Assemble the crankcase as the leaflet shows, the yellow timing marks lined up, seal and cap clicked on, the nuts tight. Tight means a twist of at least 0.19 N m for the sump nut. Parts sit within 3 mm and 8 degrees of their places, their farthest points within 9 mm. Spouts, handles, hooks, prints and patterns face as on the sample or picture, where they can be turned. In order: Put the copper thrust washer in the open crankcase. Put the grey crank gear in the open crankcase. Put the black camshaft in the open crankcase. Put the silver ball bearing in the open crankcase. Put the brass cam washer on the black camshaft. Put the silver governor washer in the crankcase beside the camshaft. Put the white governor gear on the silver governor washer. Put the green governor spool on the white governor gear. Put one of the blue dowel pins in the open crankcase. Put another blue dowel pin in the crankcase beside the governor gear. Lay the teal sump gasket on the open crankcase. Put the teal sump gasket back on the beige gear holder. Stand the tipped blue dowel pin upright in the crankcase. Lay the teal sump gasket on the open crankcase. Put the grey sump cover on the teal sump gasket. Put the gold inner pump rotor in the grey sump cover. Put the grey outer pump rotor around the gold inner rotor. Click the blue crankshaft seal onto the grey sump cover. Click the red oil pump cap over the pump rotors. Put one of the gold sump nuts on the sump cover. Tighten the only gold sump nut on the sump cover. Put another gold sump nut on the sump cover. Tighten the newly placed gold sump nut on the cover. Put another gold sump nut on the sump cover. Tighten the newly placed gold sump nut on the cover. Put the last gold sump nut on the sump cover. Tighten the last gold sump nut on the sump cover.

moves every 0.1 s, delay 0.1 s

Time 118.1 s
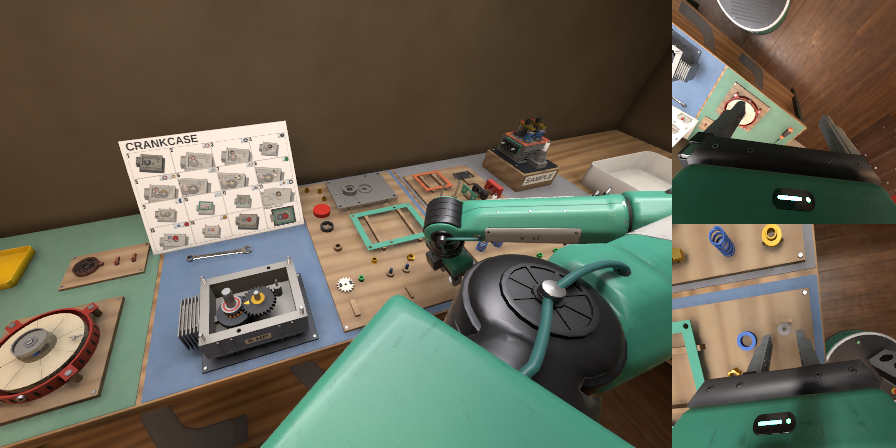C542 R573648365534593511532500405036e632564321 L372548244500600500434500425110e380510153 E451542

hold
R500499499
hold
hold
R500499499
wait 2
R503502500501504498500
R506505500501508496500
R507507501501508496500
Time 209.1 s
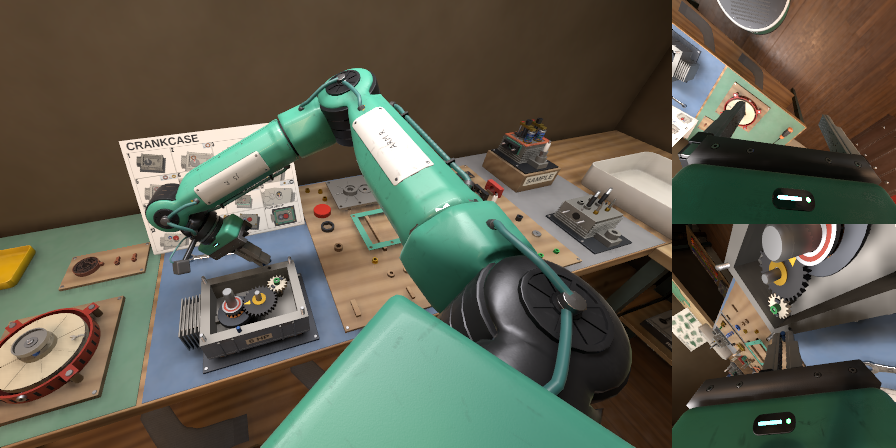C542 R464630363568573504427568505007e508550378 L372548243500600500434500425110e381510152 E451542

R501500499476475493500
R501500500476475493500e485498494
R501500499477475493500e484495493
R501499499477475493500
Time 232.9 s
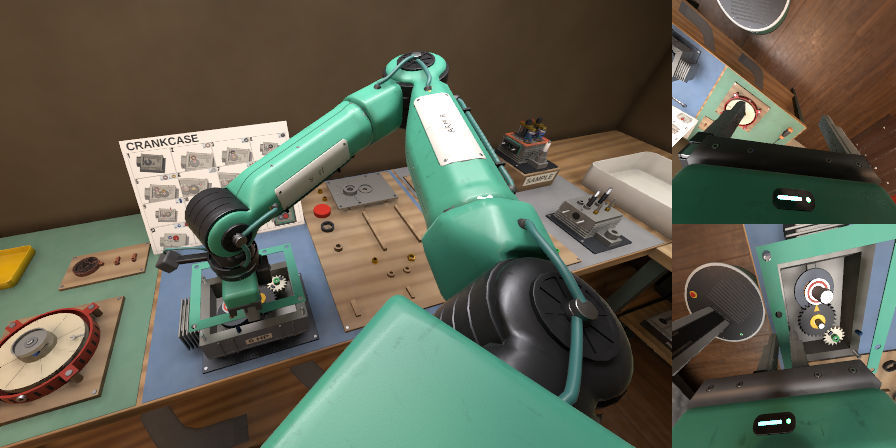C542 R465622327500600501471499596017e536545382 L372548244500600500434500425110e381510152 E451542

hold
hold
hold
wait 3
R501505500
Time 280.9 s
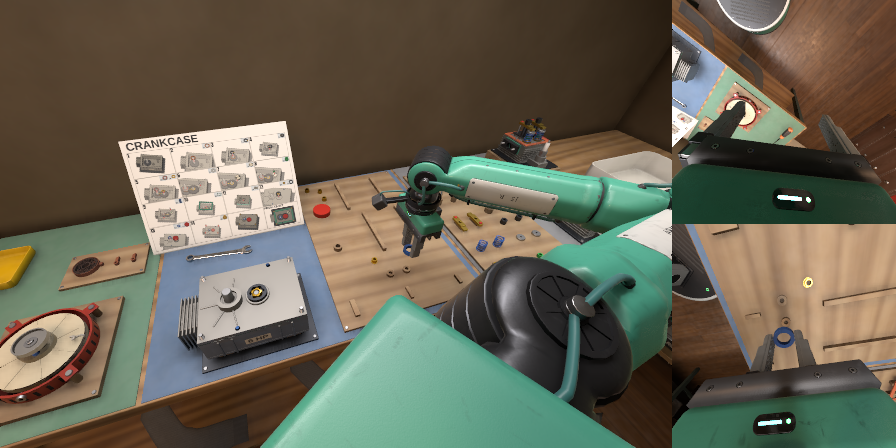C542 R541631371501600500471500596030e626573333 L372548244500600500434500425110e380510153 E451542

R449491480e469487547
R449490481e465485548
R449490481
R449491480
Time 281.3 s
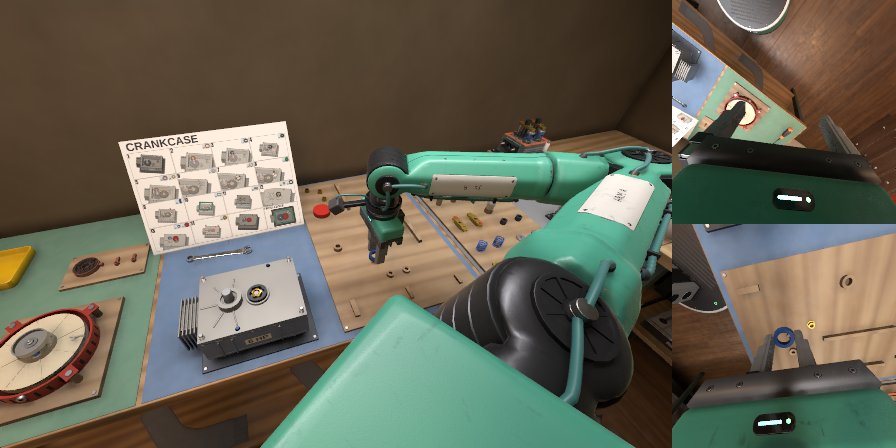C542 R519627363501600500471500596030e611567353 L372548244500600500434500425110e380510152 E451542

R450491481
R449490481
R449490481
R449490480e436478532
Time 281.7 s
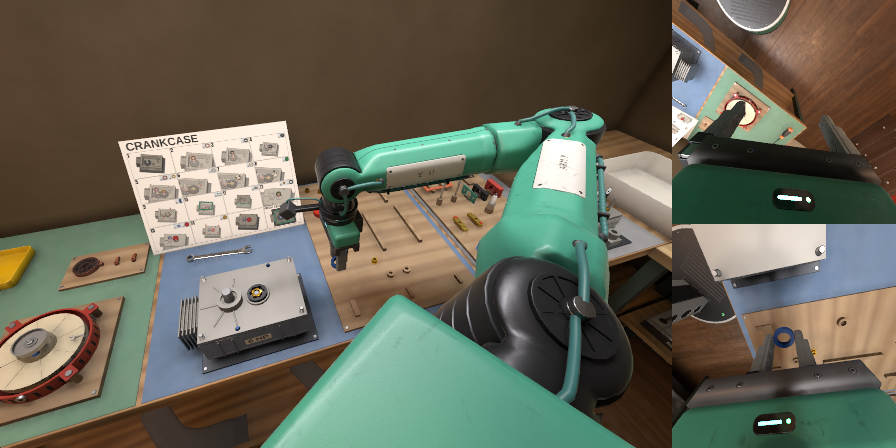C542 R498624356501600500471500596030e589559371 L372548244500600500434500425110e380510152 E451542

R450491480
R450490481
R450491481
R449492481
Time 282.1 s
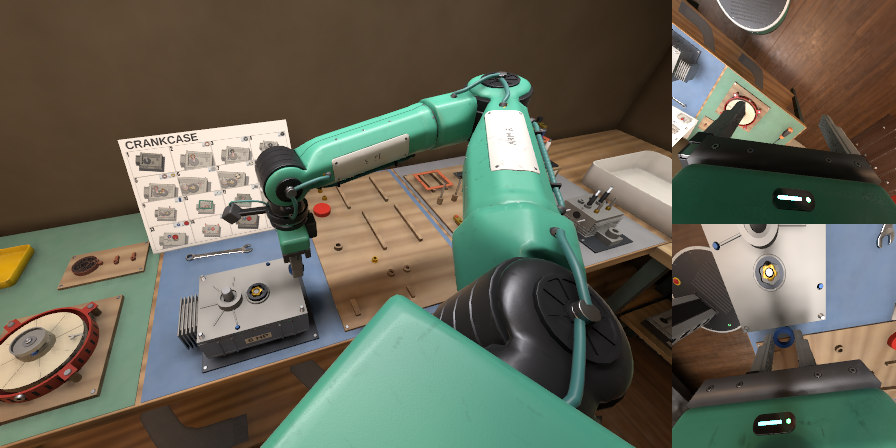C542 R477619348501600501471500596030e562550381 L372547244500600500434500425110e381510152 E451542

R449493481
R450496481e439489504
R456500483e447493501
R464503486e455497498
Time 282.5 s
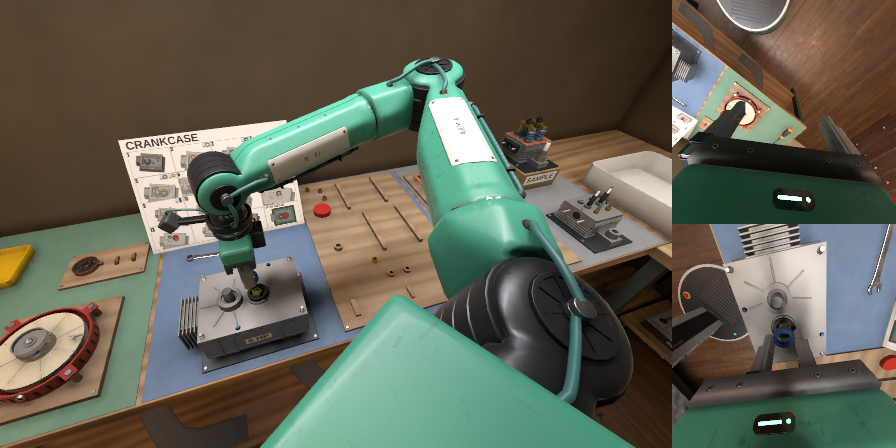C542 R458618342501600501471500596030e542547383 L372548244500600500434500425110e381510152 E451542

R477505491
R488503495
R497501498
hold
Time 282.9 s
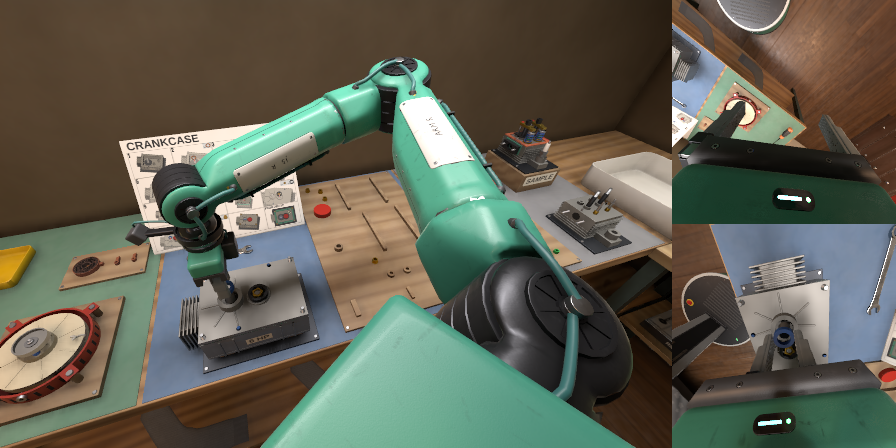C542 R449620338500600501471499596030e529546382 L372548243500600500434500425110e381510152 E451542

R501499500
hold
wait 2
R502499500
R503499501
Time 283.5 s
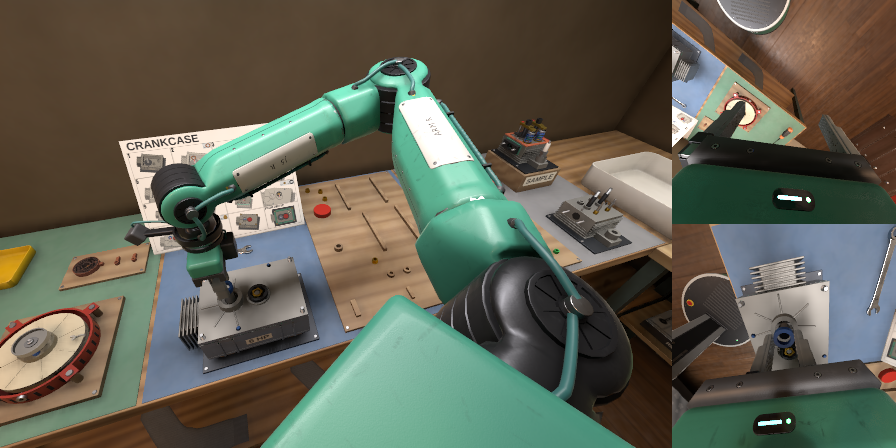C542 R449620338500600501471499596030e529547382 L372548244500600500434500425110e381510152 E451542

hold
hold
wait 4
R501503499
R501505499
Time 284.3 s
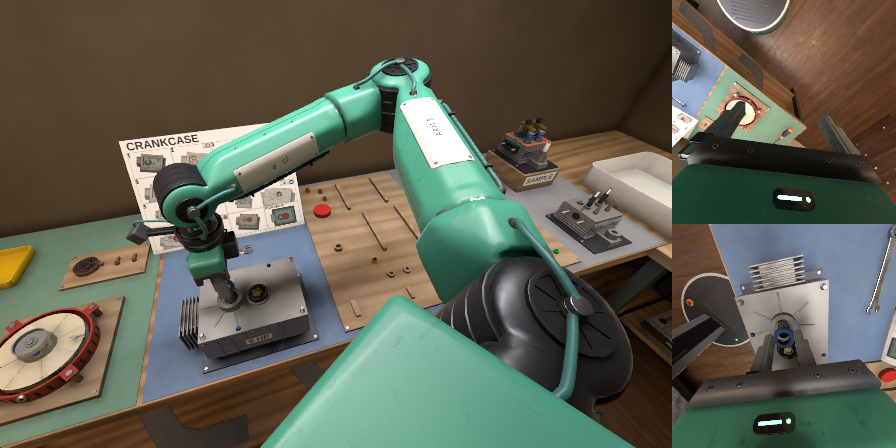C542 R449620339500600501471499596030e529547382 L372548244500600500434500425110e381510152 E451542

R501506500
R501505500
hold
hold
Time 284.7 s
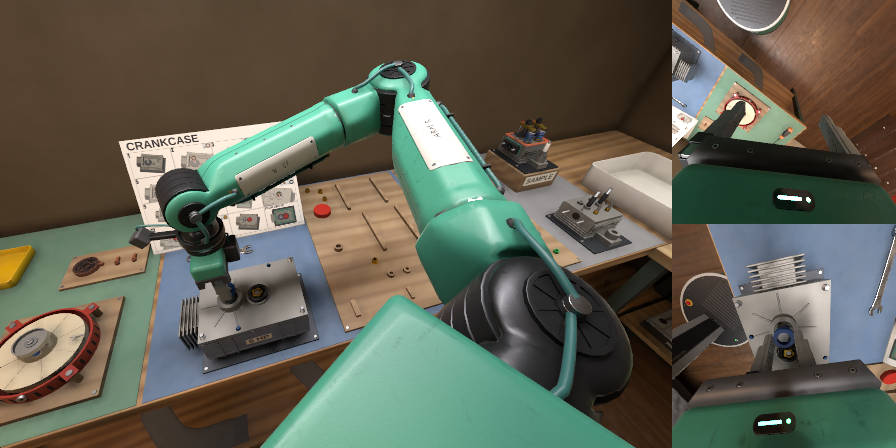C542 R450623339500600501471499596030e529548382 L372548244500600500434500425110e381510152 E451542

hold
R501504499
R501508500
R501510500
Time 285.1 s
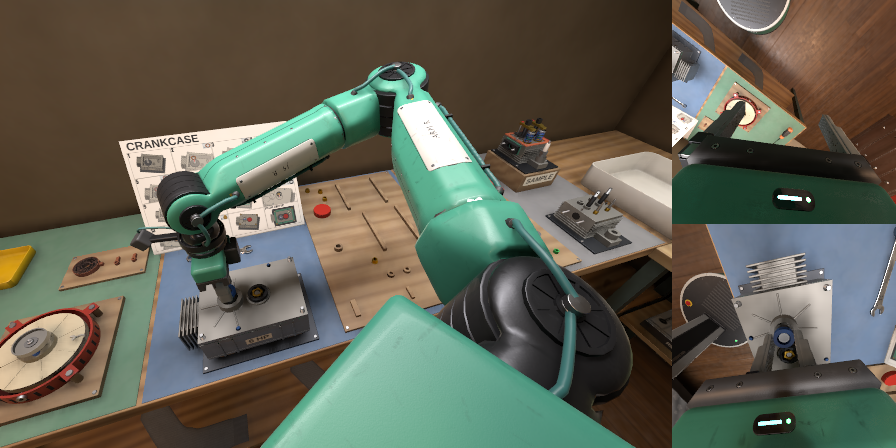C542 R449625339500600501471499596030e529549382 L372548244500600500434500425110e381510152 E451542

R501510500
R501508499
R501505499
hold
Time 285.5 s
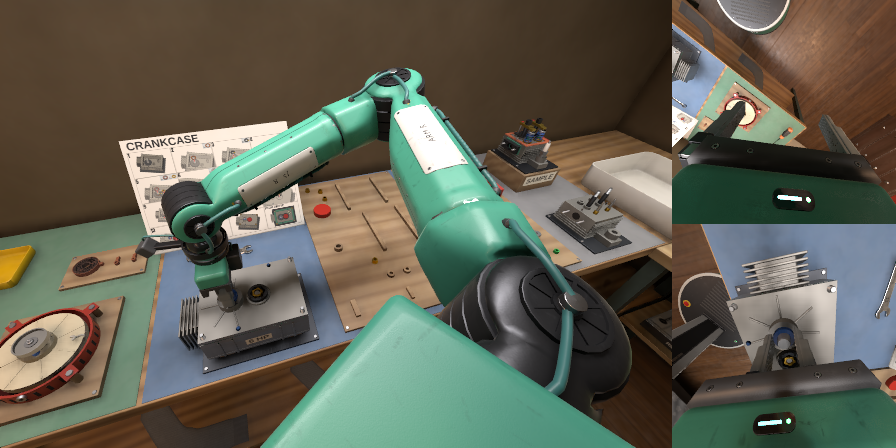C542 R449628339500600501471499596030e528551382 L372548244500600500434500425110e381510152 E451542

hold
R501504500
R501508500
R501511500
R501513500
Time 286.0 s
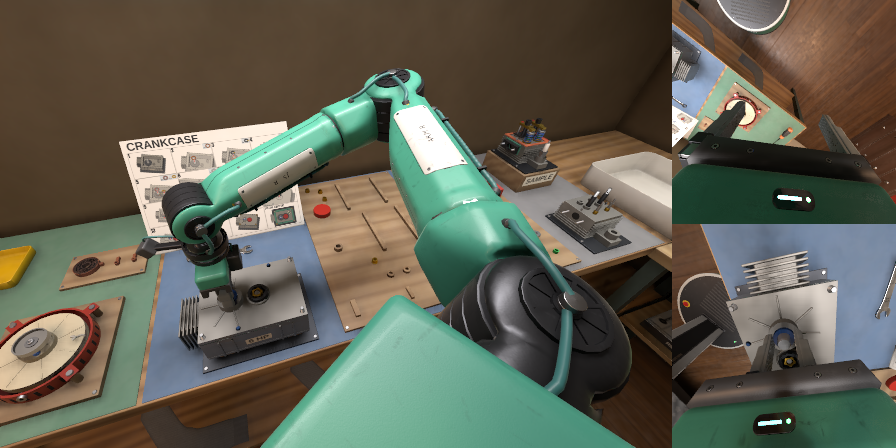C542 R449629339500600501471499596030e527551383 L372548244500600501434500425110e380510153 E451542

R501513500
hold
R501512500500500500500
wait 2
R501507500
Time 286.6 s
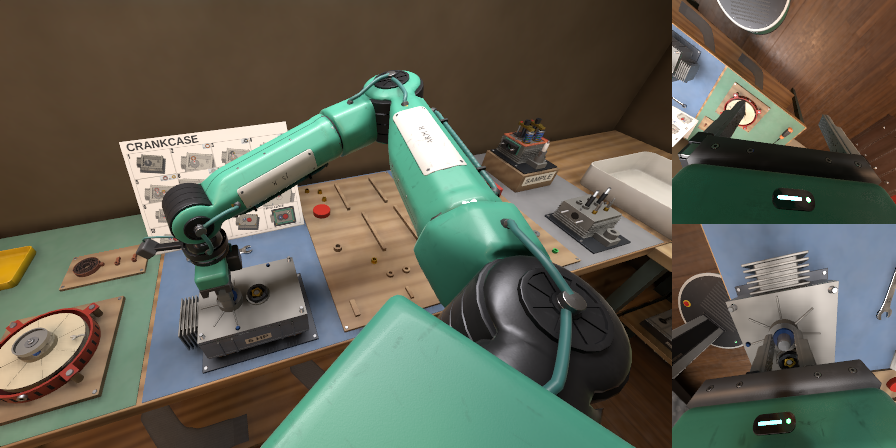C542 R449629339500600500471500596030e527552383 L372548244500600501434500425110e380510153 E451542

R501503500
R501500500
R501498500e498497499
Re500496500
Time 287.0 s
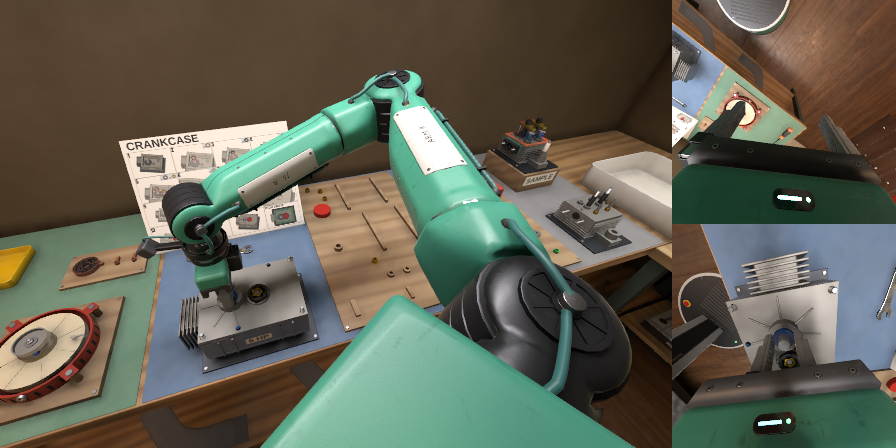C542 R449629339500600500471500596030e528551383 L372548244500600500434500425110e381510152 E451542

hold
hold
hold
R501498500500500500538
hold
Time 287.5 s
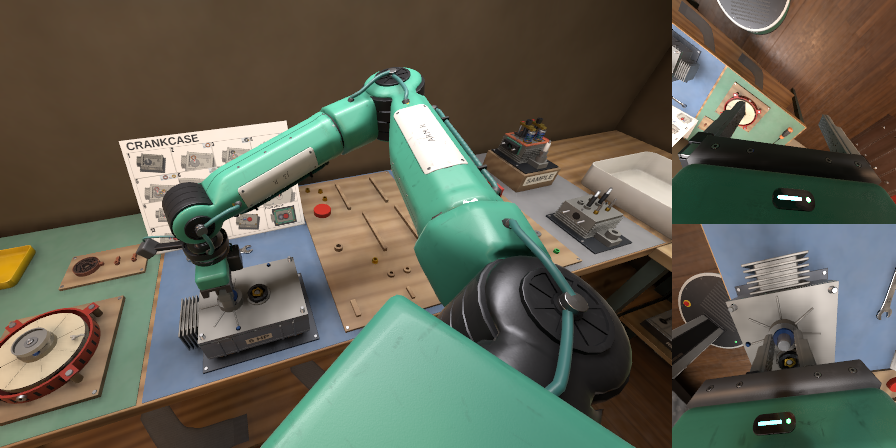C542 R449629339500600500471500596034e528550382 L372548243500600500434500425110e381510152 E451542

hold
hold
hold
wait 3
R503492501
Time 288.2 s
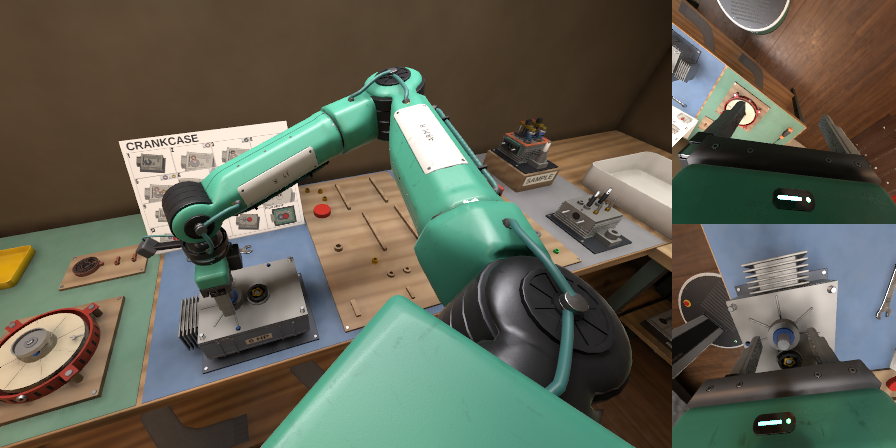C542 R449628339500600500471500596068e528550382 L372548244500600500434500425110e381510152 E451542

R505485503
R510483508
R516487513500499500500
R525494522500498500500
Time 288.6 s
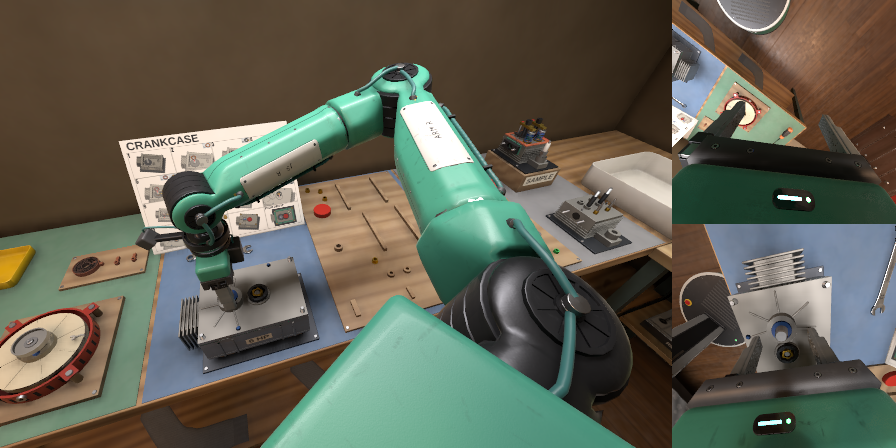C542 R451624340500600500471500596068e532549383 L372548244500600500434500425110e381510152 E451542

R533501529500498500500e544504501
R539507535500498500500e551508499
R540510536500498500500e550509496
R540512536500497500500
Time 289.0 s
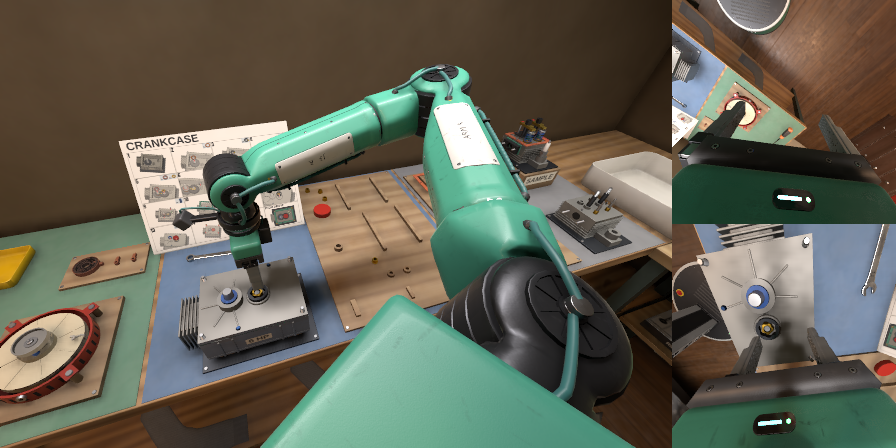C542 R463624352500600500468500595068e549550383 L372548243500600500434500425110e381510152 E451542

R539512535
R539512535501498500500
R540512536501498499500
R538513537500498499500
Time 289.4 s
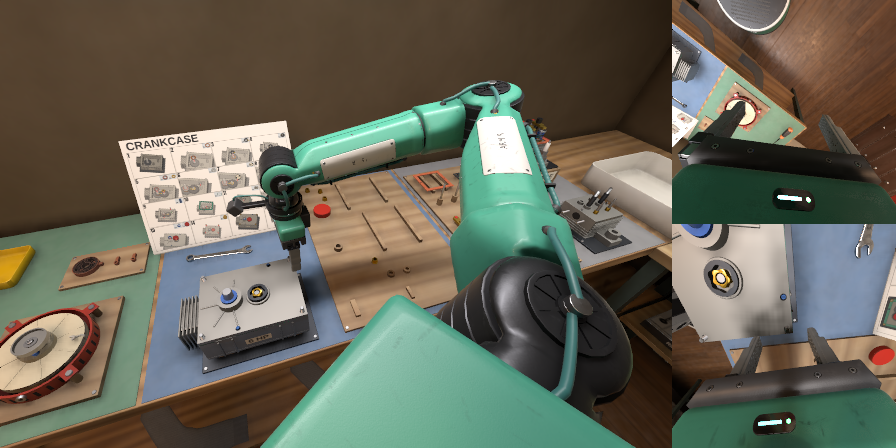C542 R482630368500600500465500594068e575557377 L372548244500600500434500425110e380510152 E451542

R535513539500498500500
R529512543501497500500e521505490
R522512546e510502495
R513512549500498500500e500500500
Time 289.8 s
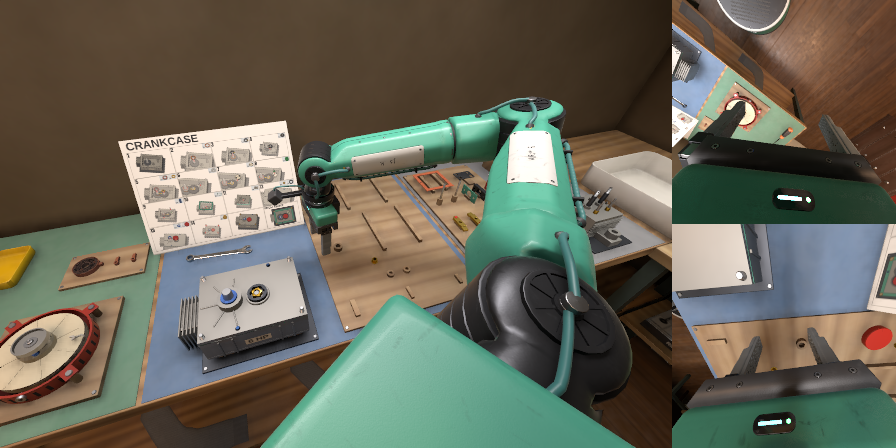C542 R495635386500600500461500592068e585559373 L372548244500600500434500425110e380510152 E451542

R506513551500498500500
R499512552501497500500
R494511551
R492510552501498500500
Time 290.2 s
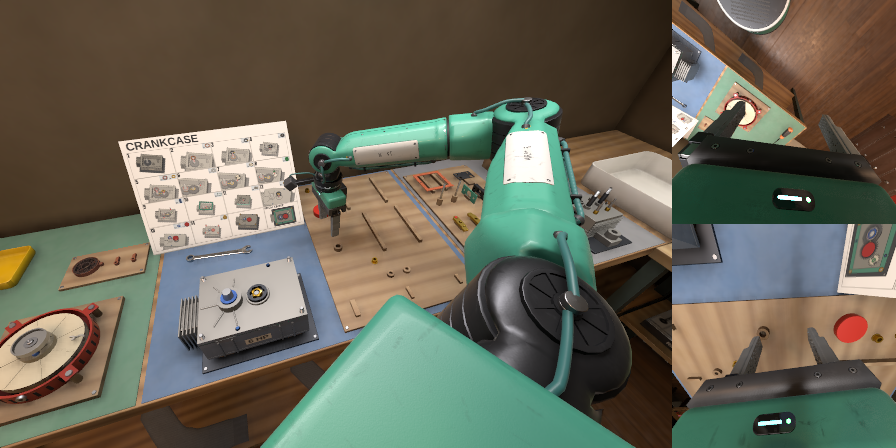C542 R498640405501600500459501591068e582560374 L372548244500600500434500425110e380510152 E451542

R492510550500498500500
R492509544500498500500
R493508535501498500500e472500508
R495505523
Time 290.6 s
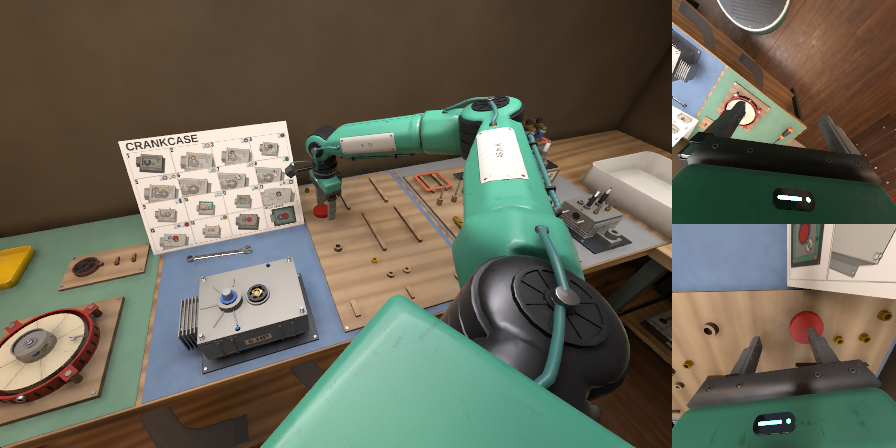C542 R495646427501600499456501590068e567561380 L372548244500600500434500425110e380510152 E451542

R497501513
R499500505
hold
hold
